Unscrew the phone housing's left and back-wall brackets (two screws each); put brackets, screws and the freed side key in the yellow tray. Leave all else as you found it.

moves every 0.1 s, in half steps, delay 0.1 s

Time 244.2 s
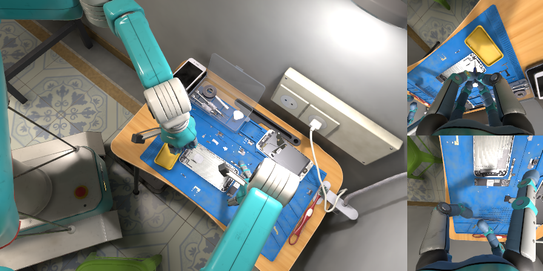C568 R534676278500600500599500517016t500485611i593500611m500514611r405500610e489616221 L493672313511599497410511542003t500508623i509500623m500491623r490500624e449619376

Li488502494r513502493
L499498501i488502493r513502493
L499502501i488502493r513502493
L500506500t500492496i488502493r513502493
L499506499i488502494r513502493
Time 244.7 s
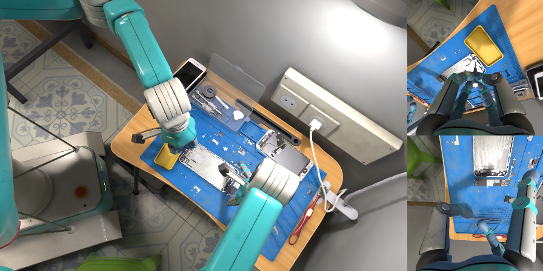C568 R534676278500600500599500517016t500485611i593500611m500514611r405500610e489616221 L493673313511599497410511541003t500508623i508500623m500491623r490500624e449620376

Li488502494r513502493
Li488502494r513502493
L500498500i488502493r513502493
Li488502493r513502493
Li488502493r513502493
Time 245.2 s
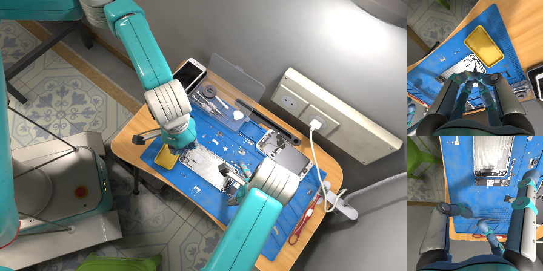C568 R534676278500600500599500517016t500485611i593500611m500514611r405500610e489616221 L493674313511599497410511541004t500509623i508500623m500491623r490500624e449620376

Li488502493r513502492
Li488502493r513502492
L497494500i488502493r513502493
L497490500i488502493r513502493
Li488502493m499512493r513502493
Li488502493m499512493r513502493
